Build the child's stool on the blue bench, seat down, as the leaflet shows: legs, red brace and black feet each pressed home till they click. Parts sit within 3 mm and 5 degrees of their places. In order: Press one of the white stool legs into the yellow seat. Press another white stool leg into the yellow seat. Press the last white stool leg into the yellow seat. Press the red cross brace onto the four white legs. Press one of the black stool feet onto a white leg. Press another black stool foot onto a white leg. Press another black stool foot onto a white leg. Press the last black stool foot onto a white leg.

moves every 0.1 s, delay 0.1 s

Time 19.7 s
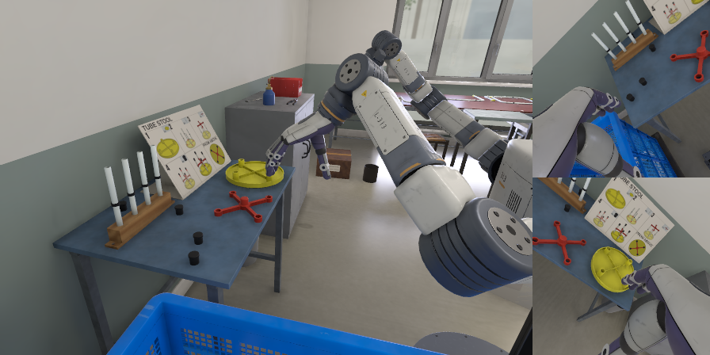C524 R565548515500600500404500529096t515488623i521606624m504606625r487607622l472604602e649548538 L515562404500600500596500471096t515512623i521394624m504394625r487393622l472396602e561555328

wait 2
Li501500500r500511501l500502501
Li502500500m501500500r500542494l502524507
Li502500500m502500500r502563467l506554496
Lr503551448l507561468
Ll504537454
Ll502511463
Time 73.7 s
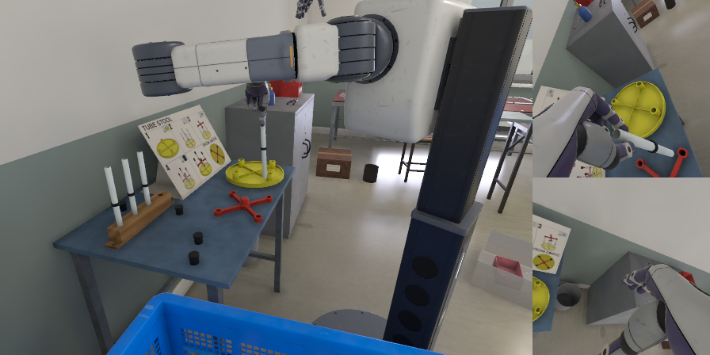C524 R529473578501600500426501567096t515488623i521606624m504606625r487607622l472604602e612473564 L487557498501600500497500400005t515469625i516443626m507455566r490458559l478459553e443510401

Lt502493498 B521509522
B511505512
hold
hold
hold
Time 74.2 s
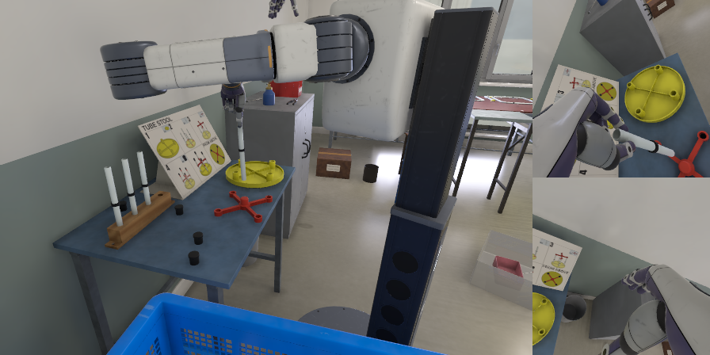C524 R514473578500600500422500563096t515488623i521606624m504606625r487607622l472604602e600474567 L476557495501600500503500400005t516469624i516443626m507455566r490458559l478459553e439510397

R501500500
hold
hold
hold
hold
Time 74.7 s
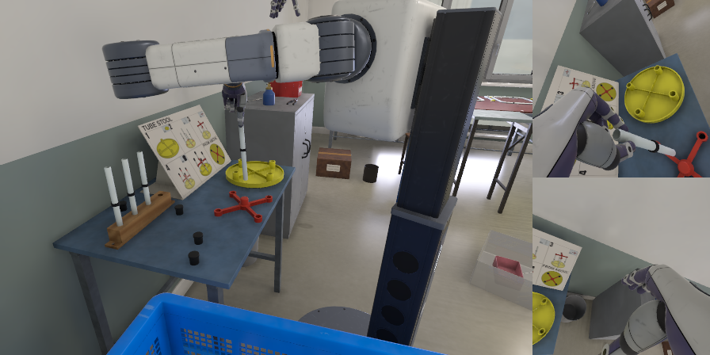C524 R514473577500600500422500563096t515488623i521606624m504606625r487607622l472604602e600474567 L476557495501600500503500400005t516469624i516443626m507455566r490458559l478459553e439510397

hold
hold
hold
L503501509
L507502519
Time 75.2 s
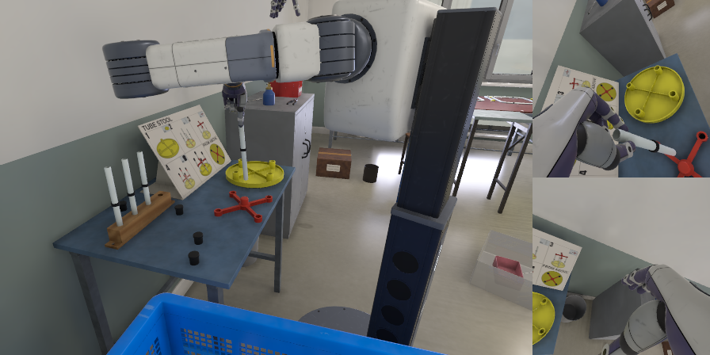C524 R514473577500600500422500563096t515488623i521606624m504606625r487607622l472604602e600474567 L477557495501600500503500400005t516469624i516443626m507455566r490458559l478459553e439510398

L512503532
L514504541500500501500
L517505548
L518506550501500501500e511503553
L519506551501500502500t499493498
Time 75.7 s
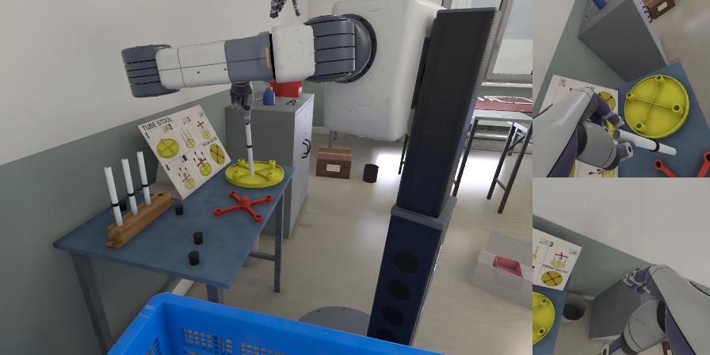C524 R514473578500600500422500563096t515488623i521606624m504606625r487607622l472604602e600474567 L483559514500600500503500400005t516469624i516443626m507455566r490458559l478459553e441513420

L519505552501501502500
L519505552
L519505552501500501500
L518505552501500502500e527501546
L518505552e530499545
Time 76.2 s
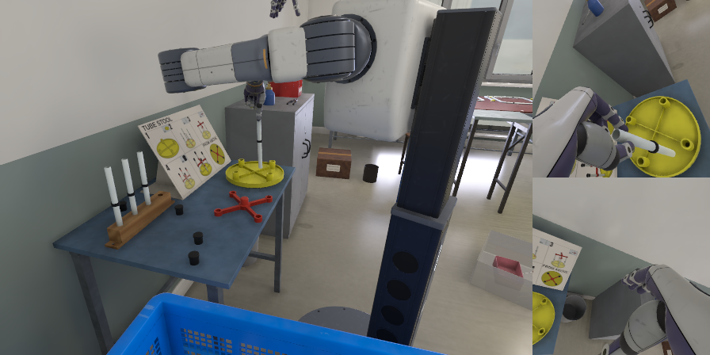C524 R514473578500600500422500563096t515488623i521606624m504606625r487607622l472604602e600474567 L492562539498600500502500400005t515469624i516443626m507455566r490458559l478459553e453514445

L519505552502501502500e533500543
L519506551e536501541
L517506547
L513506540
L510505529t502493498
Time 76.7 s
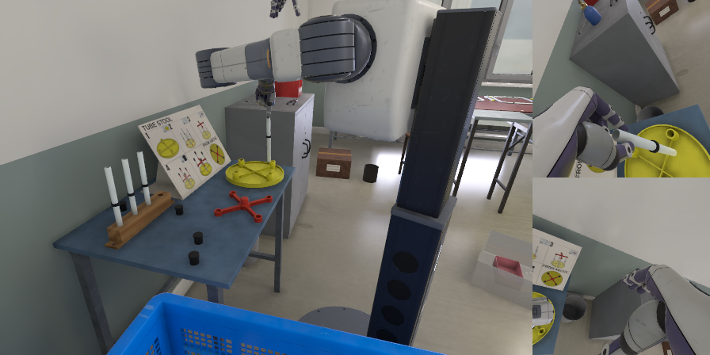C524 R514473578500600500422500563096t515488623i521606624m504606625r487607622l472604602e600474567 L501565564496600501501501400005t515469624i516443626m507455566r490458559l478459553e470515465

L506504519
L502502509
L500500503
hold
hold
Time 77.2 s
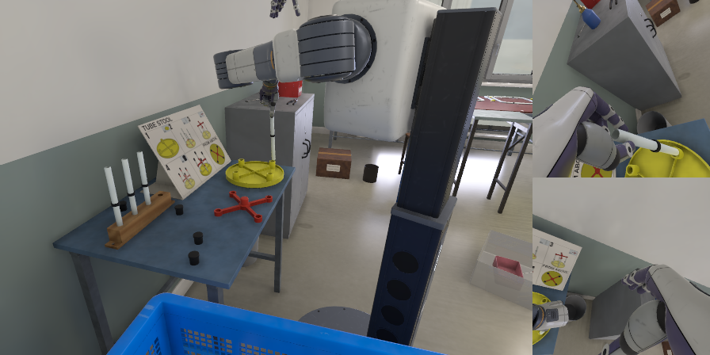C524 R514473577500600500422500563096t515488623i521606624m504606625r487607622l472604602e600474567 L503567571496600502501502400005t516469624i516443626m507455566r490458559l478459553e475515468

hold
L500501502
L499503503
L499504504
L499503503
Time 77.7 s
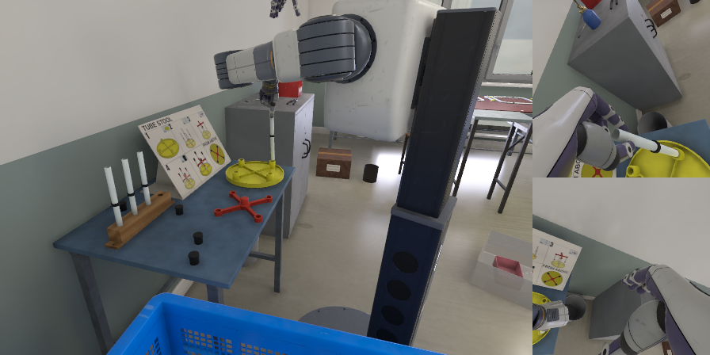C524 R514473577500600500422500563096t515488623i521606624m504606625r487607622l472604602e600474567 L503567571496600502501502400005t516469624i516443626m507455566r490458559l478459553e476516469

L500502502
hold
hold
hold
L499500499
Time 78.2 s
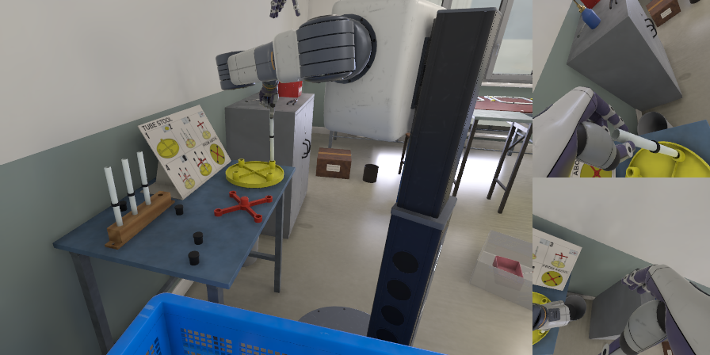C524 R514473577500600500422500563096t515488623i521606624m504606625r487607622l472604602e600474567 L503568572496600502501502400005t516469624i516443626m507455566r490458559l478459553e476516469

L499501498
L499503498t500493499i501507497
L499504499
L500504500
L500503500
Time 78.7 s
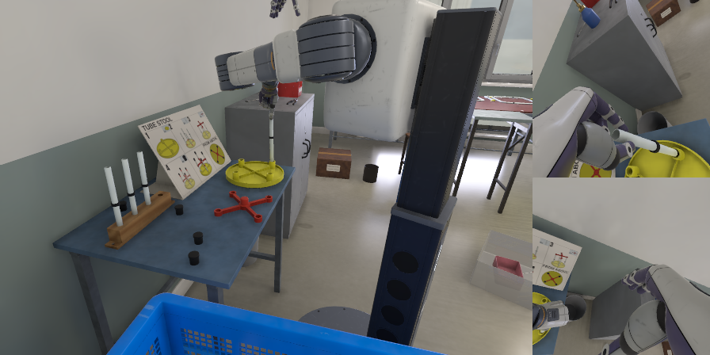C524 R514473577500600500422500563096t515488623i521606624m504606625r487607622l472604602e600474567 L503569571496600502501502400005t515469625i516443625m507455566r490458559l478459553e476517469

L501504500
L500505500
L501505499
L502505498
L503505498
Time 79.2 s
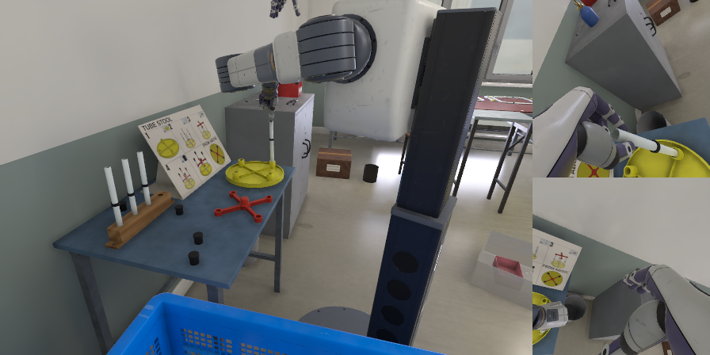C524 R514473577500600500422500563096t515488623i521606624m504606625r487607622l472604602e600474567 L503571571496600502501502400005t515469625i516442625m507455566r490458559l478459553e476518468

L502505498
L503505498
L503505497
L502504498
hold
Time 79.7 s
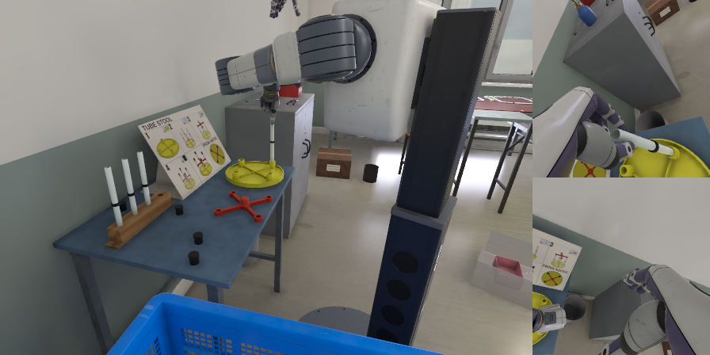C524 R514473577500600500422500563096t515488623i521606624m504606625r487607622l472604602e600474567 L504574570496600502501502400005t515469625i516442625m507455566r490458559l478459553e476520468

hold
hold
Lt501490497i501510497
Lt502483494i503516494
L500501500t503478492i504521491m500500499r500499499
L500503500i504522491m500500498r500499498l500500499
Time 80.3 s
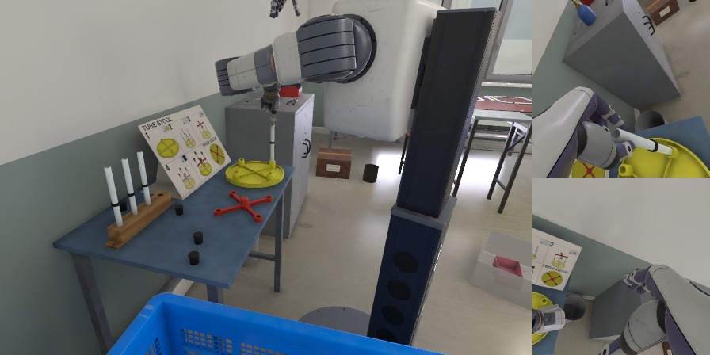C524 R514473577500600500422500563096t515488623i521606624m504606625r487607622l472604602e600474567 L504574570496600502501502400004t515467624i516442626m507455566r490458558l478459553e476520468

L500505500
L500506500m500500498r500499498
L500506500l500499499
L500506500
L501506500
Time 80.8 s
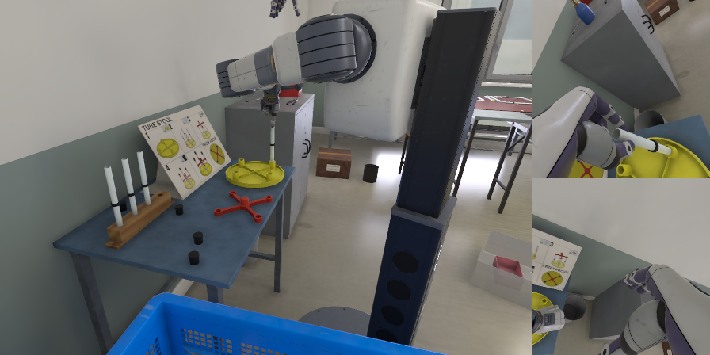C524 R514473577500600500422500563096t515488623i521606624m504606625r487607622l472604602e600474567 L504577570496600502501502400004t515468624i517443626m507455563r490457556l478458551e476521468

L500508499
L500510499
L499512500
L498514500
L498516500
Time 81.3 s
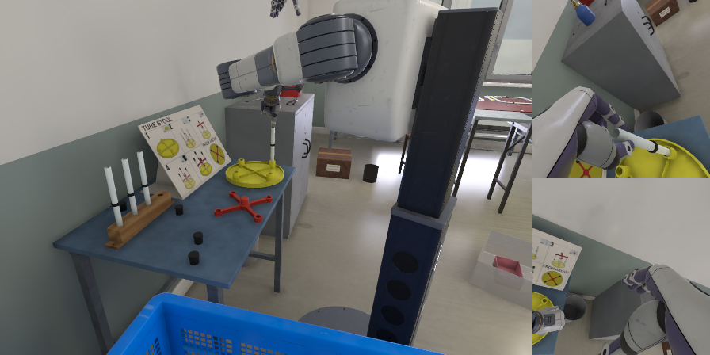C524 R515473577500600500422500563096t515488623i521606624m504606625r487607622l472604602e600474567 L505578570496600503501503400003t515467624i517443626m507455563r490457556l478458551e477522468

L498516500e502504501
L499515500e501502500
L499513500e502504501
L499515500e503506500
L499501501
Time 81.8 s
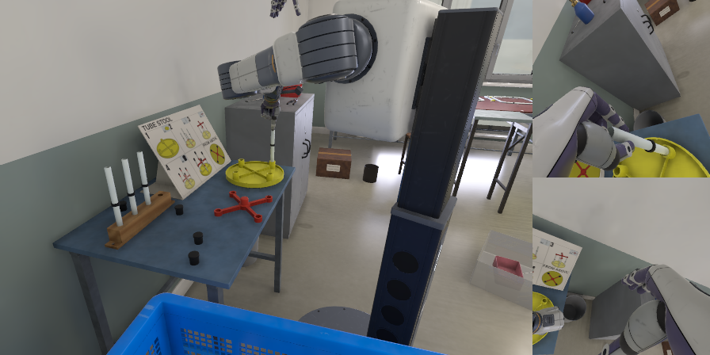C524 R515473576500600500422500563096t515488623i521606624m504606625r487607622l472604602e600474567 L505580570496600503501503400004t515468624i517444625m507455562r490457556l478458551e477523468

hold
hold
hold
hold
R500500500
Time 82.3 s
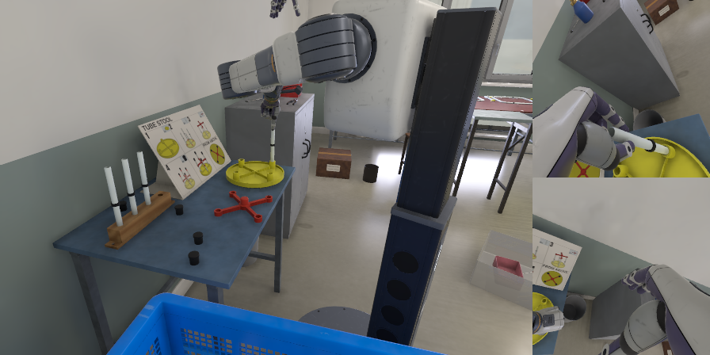C524 R514473577500600500422500563096t515488623i521606624m504606625r487607622l472604602e600474567 L505580570496600502501502400004t515468624i517444626m507455563r490457556l478458551e477522468

L499502499t501487497i502512496
Lt500499500i500501500
Lt500502500i500498500
Lt500504500i499497500
Lt500509499i499490499m500500502r500501502l500501501
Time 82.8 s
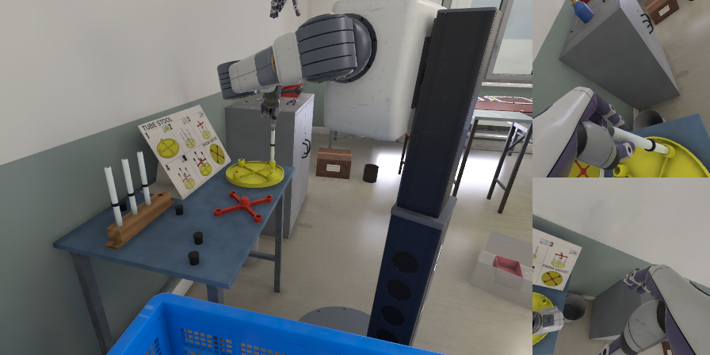C524 R514473577500600500422500563096t515488623i521606624m504606625r487607622l472604602e600474567 L505580570496600502501502400008t515471624i517441626m507455563r490457556l478458551e477522468

Lt500511500i499485499m500502505r500503503l501502503
Lt500506500i499488499m499501510r500502506l501502506
L500501500i499495500m499501508r500500504l500501503
Lt500499500m500500508r500500503
Lm500499508r500500502l500500502
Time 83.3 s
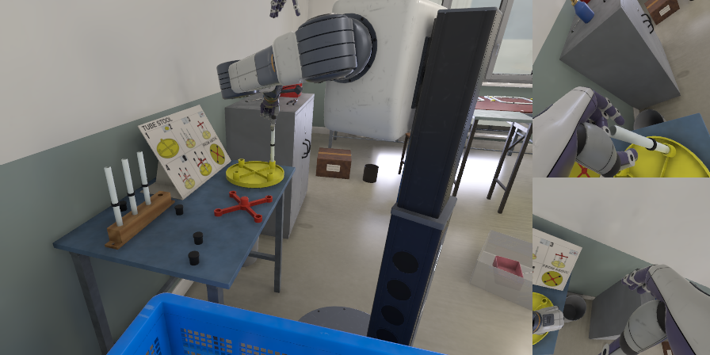C524 R514473577500600500422500563096t515488623i521606624m504606625r487607622l472604602e600474567 L504580570496600502501502400022t515479624i515428625m506457569r490459562l478460555e477522468

L501499501m500499509r500500502
L501490500m500499510r500500502
L501480501m500498509r500500502l500500502
L501468501m500499503r500500502
L501465500m500499497l501500501
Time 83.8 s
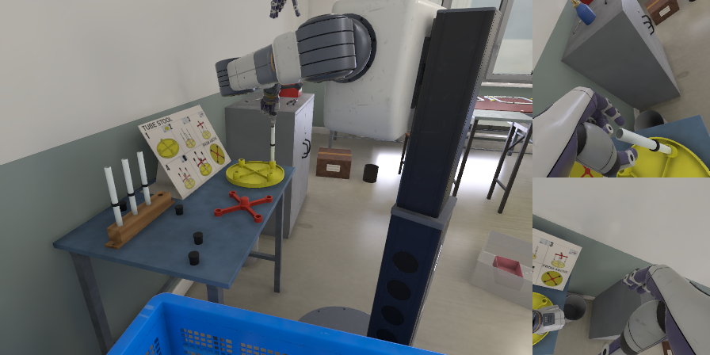C524 R514473578500600500422500563096t515488623i521606624m504606625r487607622l472604602e600474567 L504573570496600502501502400022t515479624i515428625m506456580r490459565l478460559e476519468

L500472499r500501501
L500483500m500500496l501501501
hold
Lm500501498
L500500500
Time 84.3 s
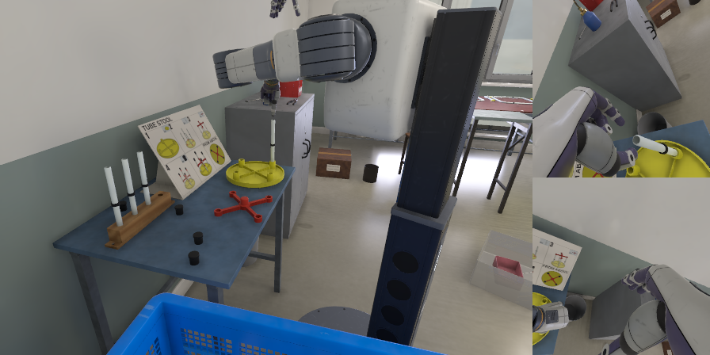C524 R514473578500600500422500563096t515488623i521606624m504606625r487607622l472604602e600474567 L505565570496600502501502400021t515479624i515428625m506456575r490460566l479461560e475515468

hold
hold
Lt500503501i500496501m500500503
Lt500512502i501486502m499499518
Lt500524501i503478501m498481540
Lt500528498i507474498m497453546
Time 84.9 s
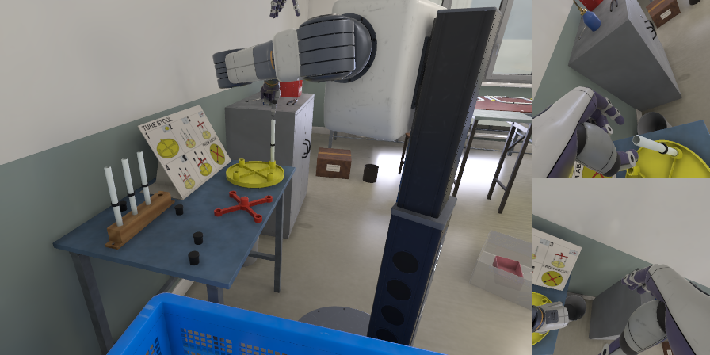C524 R514473578500600500422500563096t515488623i521606624m504606625r487607622l472604602e600474567 L505564570496600502501502400033t515486626i515419627m506457586r490460566l479461560e475515468

Lt500522496i506481497m499446530
Lt500512497i506488498m502458511
Li503495499m503477500
hold
hold
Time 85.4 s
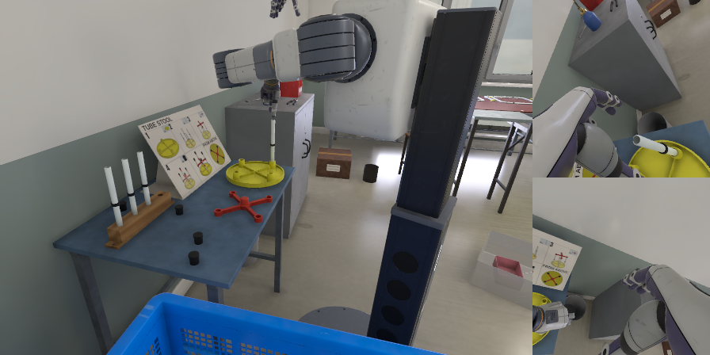C524 R514473577500600500422500563096t515488623i521606624m504606625r487607622l472604602e600474567 L505564570496600502501502400096t515513623i524394624m506396626r490460566l479461560e475515468

Lm500499500
L497500497t500485501i500509501m500510500
L490500491t500483501i500512501m500513500e488497492
L481501482500499500500t500485501i500513500m500512500
L472501473500497500500t500487500i500511500m500512500
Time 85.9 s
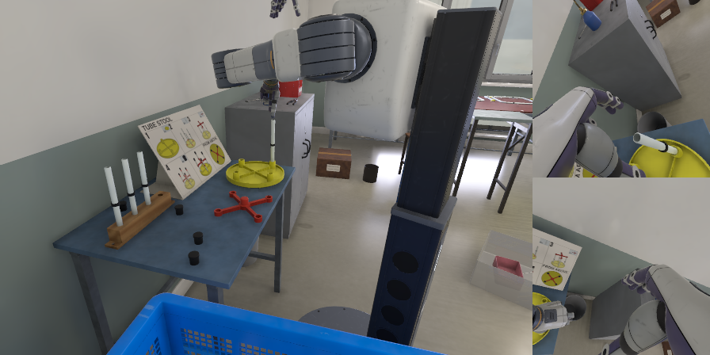C524 R515473578500600500422500563096t515488623i521606624m504606625r487607622l472604602e600474567 L502564568496600502501502400079t515498624i524405625m506404625r490460566l479461560e470514465

L466502466500496500500t500486500i500512500m500512500
L461502462500495500500t500488500i500513500m500512500
L459502460499494499500t500490500i500512500m500512500e466500460
L457502459499493499500t500492500i500512500m500512500e468498458
L458502459499493499500t500499500i500501500m500501500e472498458
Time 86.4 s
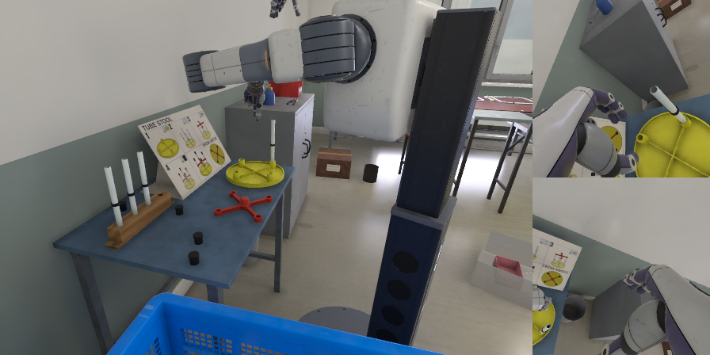C524 R514473577500600500422500563096t515488623i521606624m504606625r487607622l472604602e600474567 L484565550496600502509502400043t515481624i524423625m506422625r490460566l479461560e454515447

L457503458499492499500t500501500i500502500m500502500e474500454
L457502458500492499500t500501500i500501500m500501500e478500456
L458502459500491499500t501491498i499507499m500507498r500499498l500500498e481500455
L459502459499491499500t500499500i500501500m500501500r500499500l500500499e484499456
L459503459499491499500t500491498i500504499m500504499r500500499e487499456
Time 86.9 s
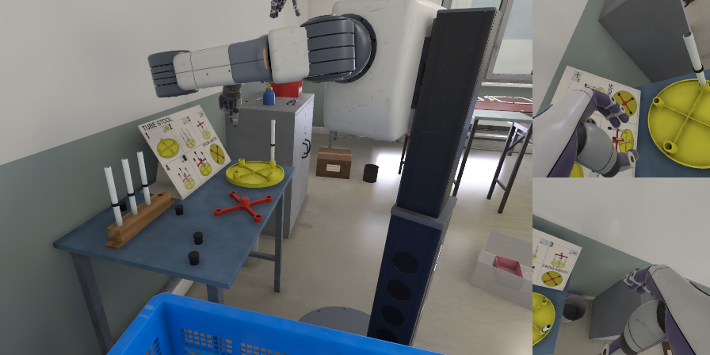C524 R514473577500600500422500563096t515488623i521606624m504606625r487607622l472604602e600474567 L463566530497600501523502403032t516476624i523430625m506429624r490460565l479461559e443515424

L458502459499491500500t500501501i500499501m500499501r500500501l500500501e489498455
L458502459500491500500t500492499i500504499m500504499r500500499l500500499e492498456
L458502459500491499500t500501500i500500501m500500501r500500501l500500501e494497455
L458502459500492499500t500503501i500499500
L457502458499492499500
